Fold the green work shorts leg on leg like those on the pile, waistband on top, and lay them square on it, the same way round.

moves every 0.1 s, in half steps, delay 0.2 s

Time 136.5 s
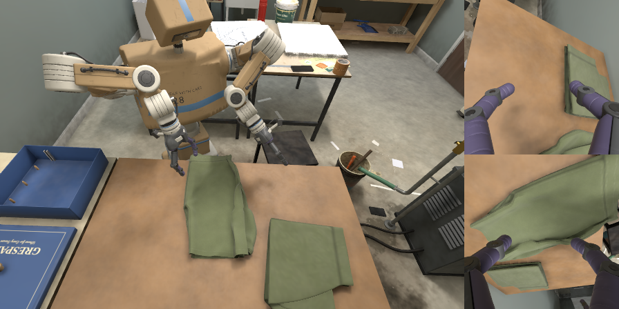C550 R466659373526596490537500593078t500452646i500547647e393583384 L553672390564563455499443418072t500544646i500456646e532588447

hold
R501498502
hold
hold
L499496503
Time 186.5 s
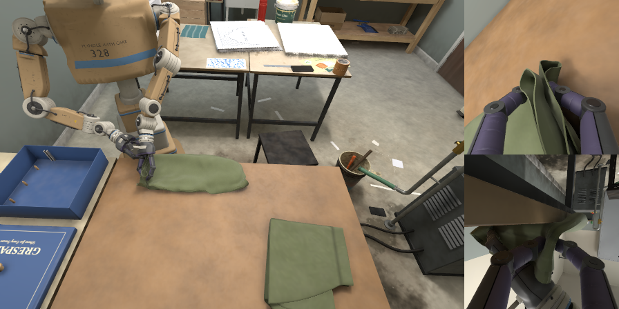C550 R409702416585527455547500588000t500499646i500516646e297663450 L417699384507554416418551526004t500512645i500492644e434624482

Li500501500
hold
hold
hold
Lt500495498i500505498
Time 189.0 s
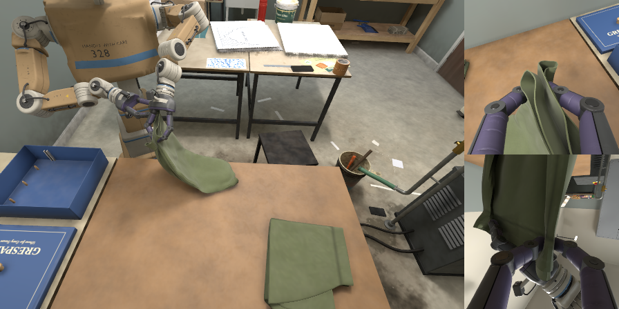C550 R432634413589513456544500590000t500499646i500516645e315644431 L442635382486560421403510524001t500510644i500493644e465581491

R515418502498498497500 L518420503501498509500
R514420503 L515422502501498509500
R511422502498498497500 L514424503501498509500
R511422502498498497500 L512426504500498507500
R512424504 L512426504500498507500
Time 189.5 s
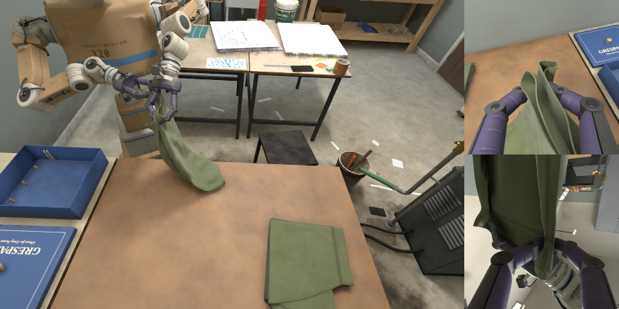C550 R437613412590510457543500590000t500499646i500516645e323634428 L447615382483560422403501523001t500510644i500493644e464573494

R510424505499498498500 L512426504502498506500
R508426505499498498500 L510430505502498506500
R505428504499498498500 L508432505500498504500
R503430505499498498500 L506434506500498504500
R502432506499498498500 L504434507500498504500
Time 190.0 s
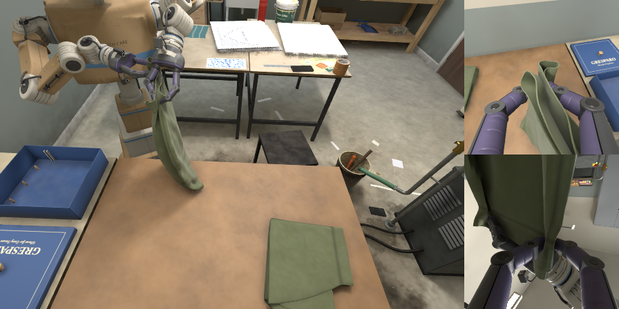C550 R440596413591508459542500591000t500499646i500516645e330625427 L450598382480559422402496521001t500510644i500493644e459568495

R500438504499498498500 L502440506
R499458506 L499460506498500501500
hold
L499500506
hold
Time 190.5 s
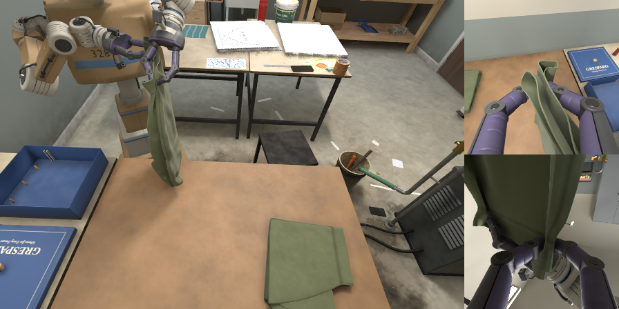C550 R441583413591507460540500592000t500499646i500516645e336615427 L452585383479559422402493521001t500510644i500493644e449565492

hold
hold
hold
hold
hold
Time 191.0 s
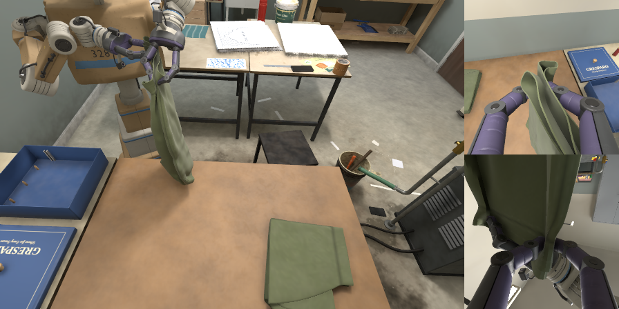C550 R441583413591507460540500591000t500499646i500516645e336615427 L452585383479559422402493521001t500510644i500493644e449565492

hold
hold
hold
hold
hold
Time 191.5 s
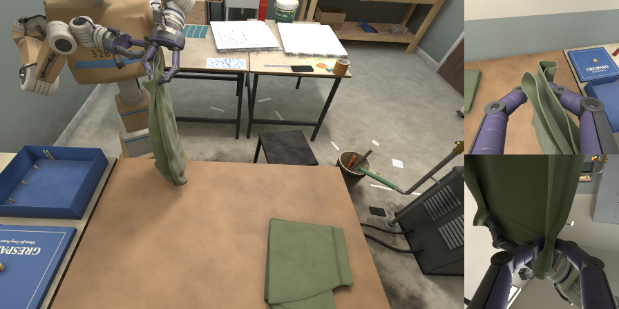C550 R441583413591507460540500591000t500499646i500516645e336615427 L452585383479559422402493521001t500510644i500493644e449565492

hold
hold
hold
hold
hold
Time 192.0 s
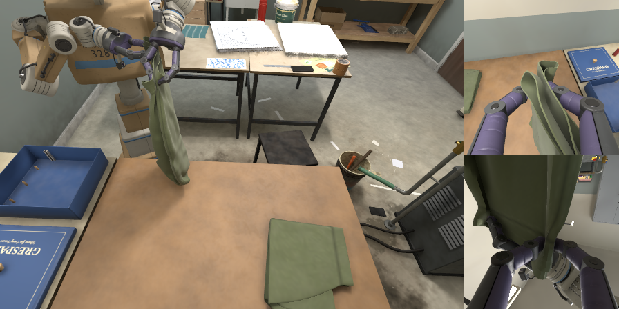C550 R441583413591507460540500591000t500499646i500516645e336615427 L452585383479559422402493521001t500510644i500493644e449565492

hold
hold
hold
hold
hold
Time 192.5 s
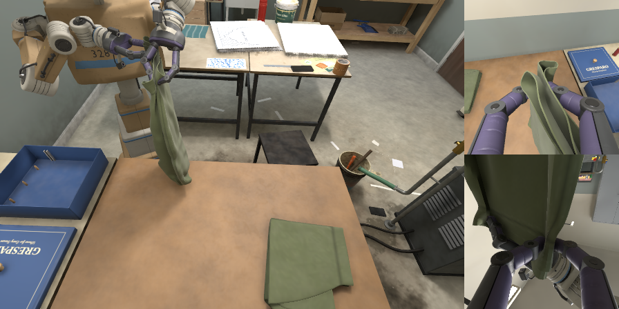C550 R441583413591507460540500591000t500499646i500516645e336615427 L452585383479559422402493521001t500510644i500493644e449565492

hold
hold
hold
hold
B501501499
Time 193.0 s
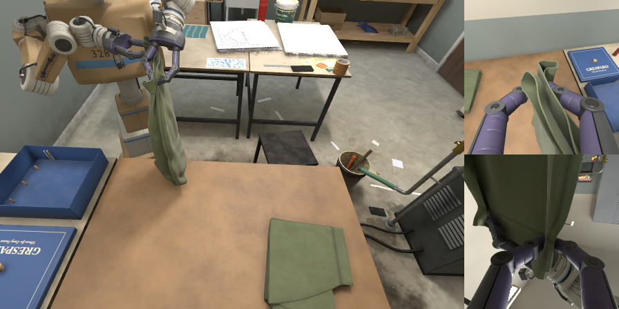C550 R441583413591507460540500591000t500499646i500516645e336615427 L452585383479559422402493521001t500510644i500493644e449565492

B504504498
B508509496
B513515494
B517519492
B522524489
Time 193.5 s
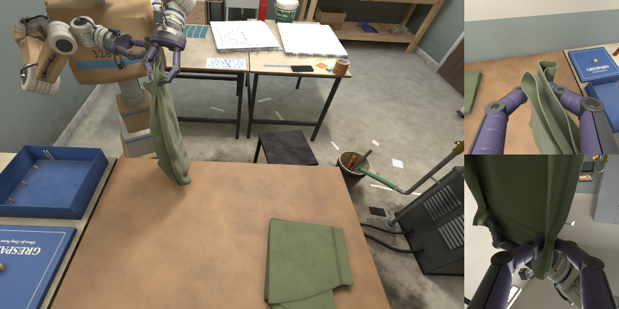C550 R442583412591507459541500591000t500499646i500516645e338615427 L453585381479559422403493522001t500510644i500493644e451565490

B526528487
R499496503 B529532486
B533536484
B537540482
B539542482
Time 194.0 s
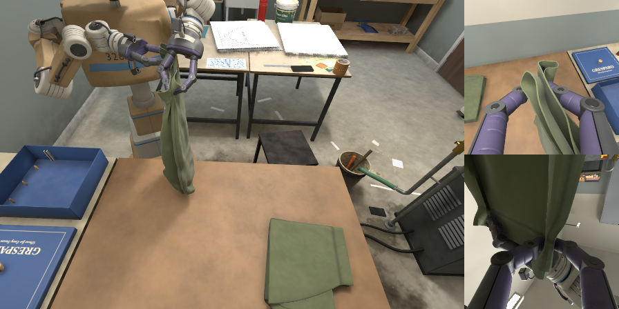C550 R457583401589507454546500589000t500499646i500516645e354615421 L467585370475559423404493526001t500510644i500493644e471566479

B541544481
B542546480
B544547479
B544547479
B545548478
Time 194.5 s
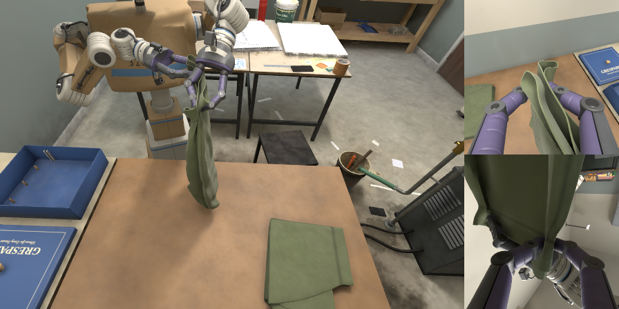C550 R477583386586507449551500586000t500499646i500516645e372615414 L484585355470559425406493532001t500510644i500493643e492566465

B543546479
B542546480
B542545480
Rt500526482 B540543481
B537540482
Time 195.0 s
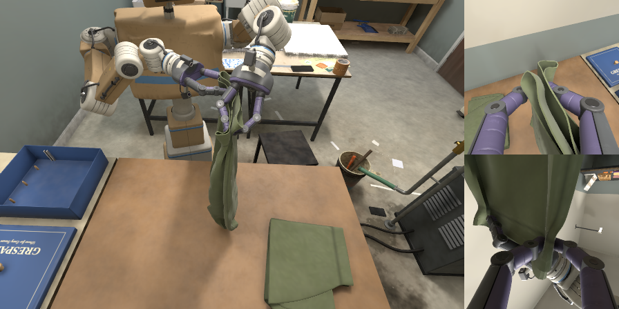C550 R500583366581507442558501581000t500499646i500516645e400615401 L504585333464559428409493540001t500510644i500493643e524565440

B534537483
B530533485
B527530487
B523525489
B520521491
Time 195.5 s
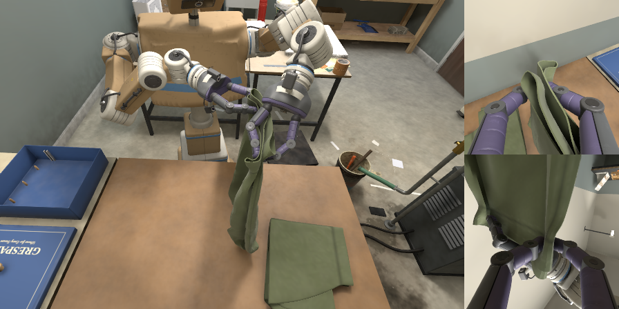C550 R513583351578507437563501578000t500499646i500516645e414615392 L516585318460559430411493545001t500510644i500493643e540565426

B515517493
B510512495
B506506497
hold
hold
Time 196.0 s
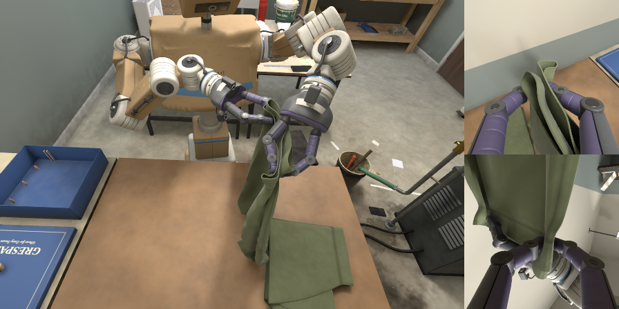C550 R520583343576507435565501576000t500499646i500516645e423616387 L522585310458559431412493548001t500510644i500493643e551565416

hold
hold
hold
hold
hold
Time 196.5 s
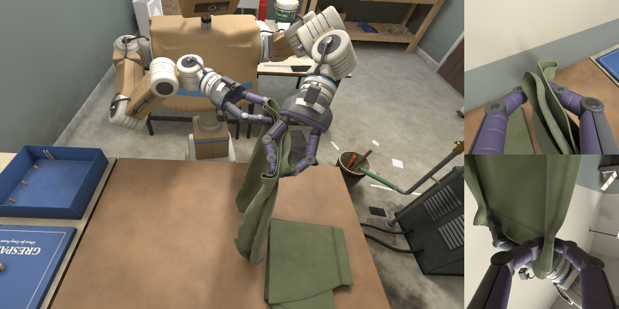C550 R520583343576507435565501576000t500499646i500516645e424615386 L522585310458559431412493548001t500510644i500493643e551565416

R498496504
hold
hold
hold
hold
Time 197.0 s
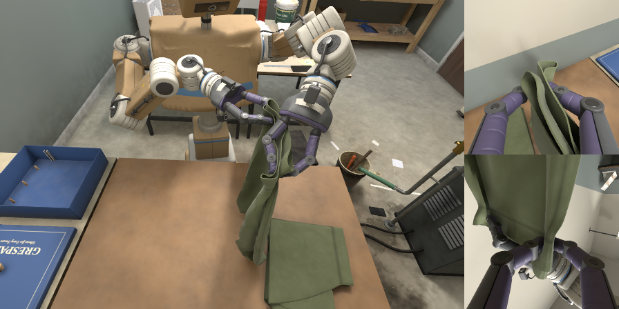C550 R520583343576507435565501576000t500499646i500516645e424615386 L522585310458559431412493548001t500510644i500493643e551565416

hold
hold
hold
hold
hold
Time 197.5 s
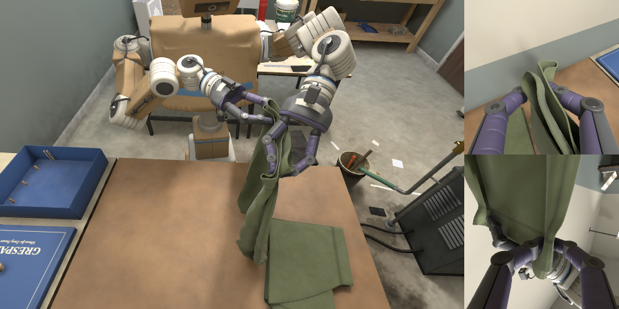C550 R520583343576507435565501576000t500499646i500516645e424615386 L522585310458559431412493548001t500510644i500493643e551565416

hold
hold
hold
hold
hold
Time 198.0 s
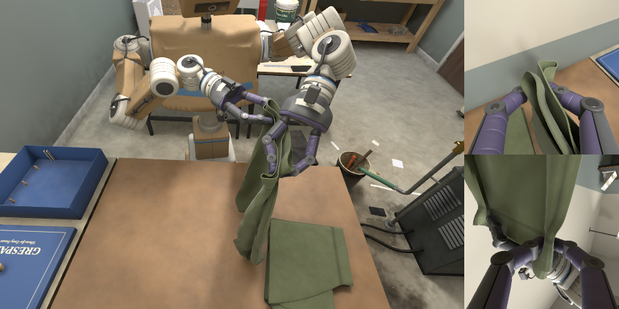C550 R520583343576507435565501576000t500499646i500516645e424615386 L522585310458559431412493548001t500510644i500493643e551565416

hold
hold
hold
hold
hold
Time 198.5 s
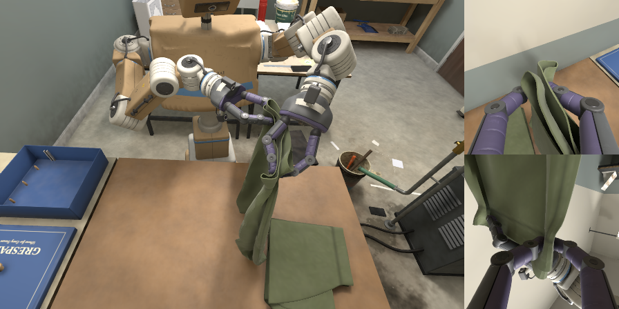C550 R520583343576507435565501576000t500499646i500516645e424615386 L522585310458559431412493548001t500510644i500493643e551565416

hold
hold
hold
hold
R498496501 L499496506
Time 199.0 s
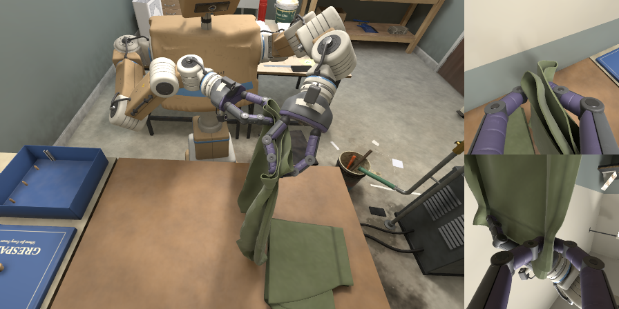C550 R520583343576507435565501576000t500499646i500516645e424615386 L522585310458559431412493548001t500510644i500493643e551565416

R498494497499500498500 L499492506497498499500
R497494495498500497500 L496490505496494500500
R496492498497498495500 L495486503496494500500
R498490497497498495500 L494482502496492500500
R497490495495500496500 L493478500493492500500
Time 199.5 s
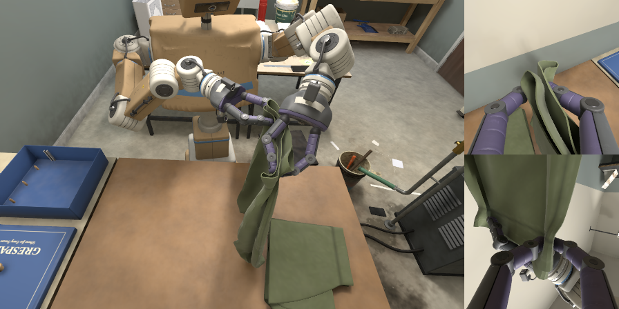C550 R520582341576506435565500576000t500499646i500516645e423616386 L522584310460557429411494546001t500510644i500493643e551565416

R497490495495500496500 L493480500493492500500
R498492497497498495500 L494482502493492500500
R498494497 L497486502496494500500
R498494501498500497500 L498490504
L499496506498498501500
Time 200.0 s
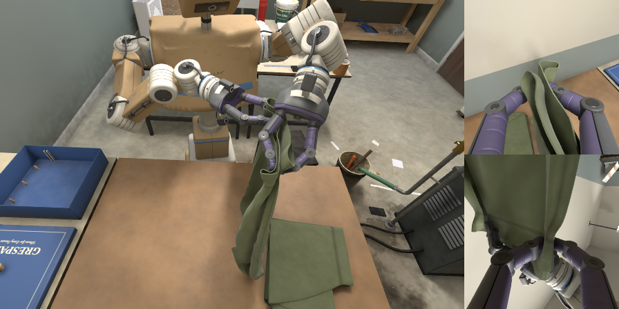C550 R520580340577501436564500577000t500499646i500516645e421617386 L520579308465554423408496540001t500510644i500493643e548563417

R499496503
hold
hold
hold
hold
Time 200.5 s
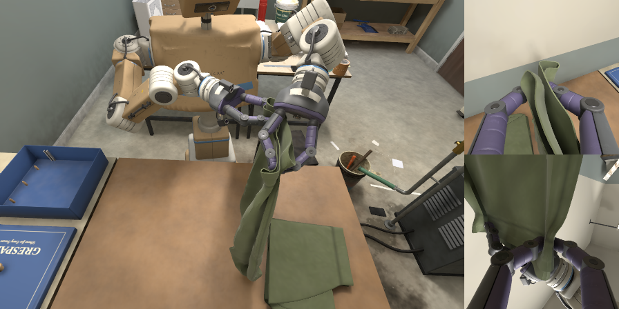C550 R520580339577500436564500577000t500499646i500516645e421617386 L520578307465553422408496539001t500510644i500493643e548563417

L499500510
L498500511
L499500510
hold
hold
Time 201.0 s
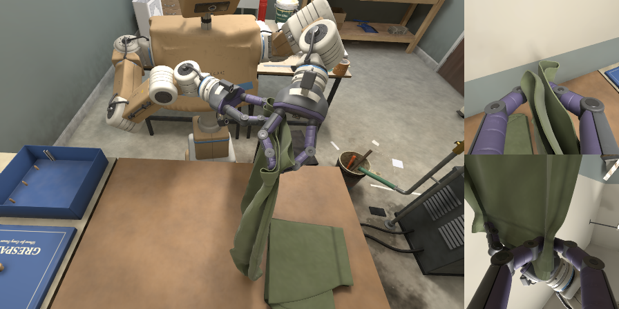C550 R520580339577500436564500577000t500499646i500516645e421617386 L520578308465553422408496539001t500510644i500493643e549563417

hold
hold
hold
hold
hold
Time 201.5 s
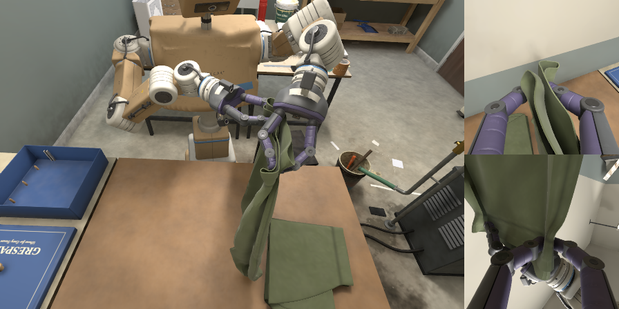C550 R520580339577500436564500577000t500499646i500516645e421617386 L520578308465553422408496539001t500510644i500493643e549563417

hold
hold
hold
hold
hold
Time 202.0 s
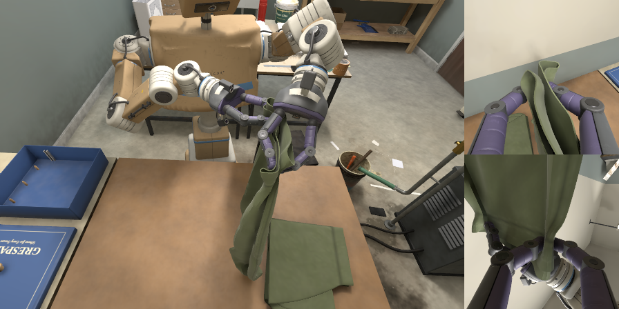C550 R520580339577500436564500577000t500499646i500516645e421617386 L520578308465553422408496539001t500510644i500493643e549563417

hold
hold
R471498507500502500500 L471500511495504496500
R443500510 L443498515491508496500
R433496510500502500500 L430494513492510498500
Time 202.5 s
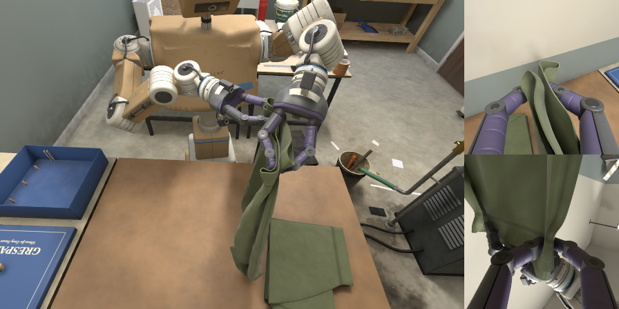C550 R519580339577500436564500577000t500499646i500516645e421617386 L520579308465553422408497539001t500510644i500493643e549563417

R442494506500502500500 L443492510497508499500
R478496500 L479494504
R525498494 L524496497498498501500
R596498484500496500500 L598498487498486501500
R652498475500492500500 L658500480500476500500
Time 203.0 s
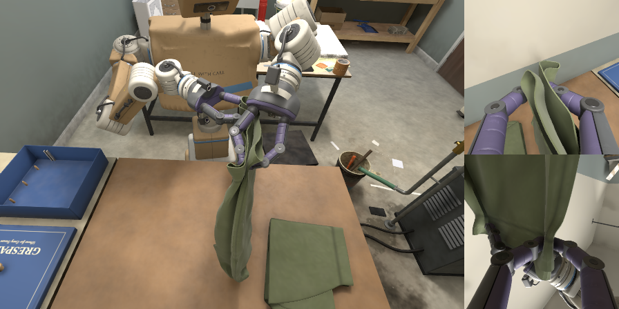C550 R508580340576499435565500576000t500499646i500516645e413620386 L508578309462550423410500544001t500510644i500493643e545563417

R665502473498492501500 L673504478500474500500
R653506476498492501500 L660508479500476500500
R614516482 L621516485500480500500
R563530491499498498500 L565530494499488498500
R521564496500500500500 L523568499e563510505
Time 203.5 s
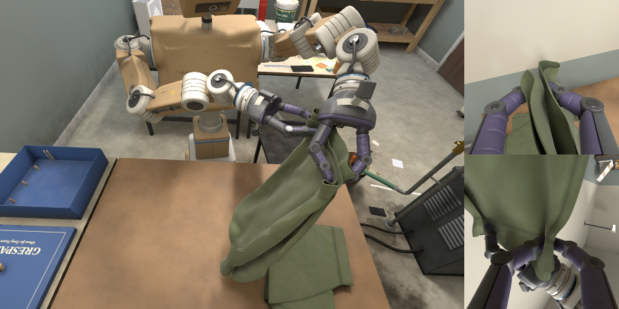C550 R548583332580501440560500580000t500499646i500516645e442607392 L549580301478550416403499525001t500510644i500493643e555568415

R500604500503500505500 L499606506
R495628503505500508500 L491628508
R489638505507500507500 L486638509
R475656509508500509500 L473658510500504500500
R454664513509502511500 L455668514500508500500
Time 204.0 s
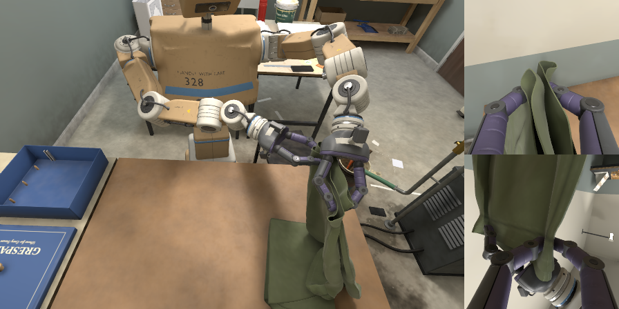C550 R551606332580506441560500580000t500499646i500516645e443617393 L552604301481550416403500523001t500510644i500493643e571571417

R432650520506504510500 L430654521500510500500
R427610520504504507500 L424612522498512501500
R450558515 L449560516
R484512508501500502500 L484514508
hold
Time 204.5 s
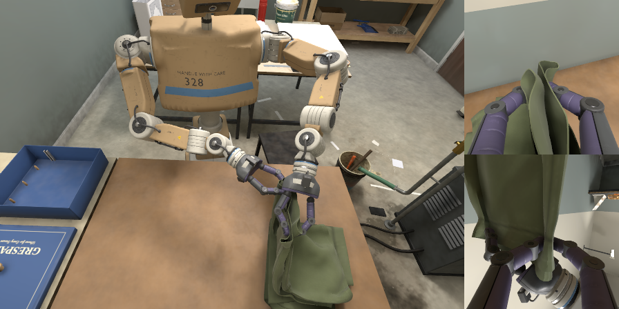C550 R536643335578515439562500579000t500499646i500516645e428640397 L537642304474550417405500530001t500510644i500493643e577590413

R501496502
hold
hold
L494494502
L494492499
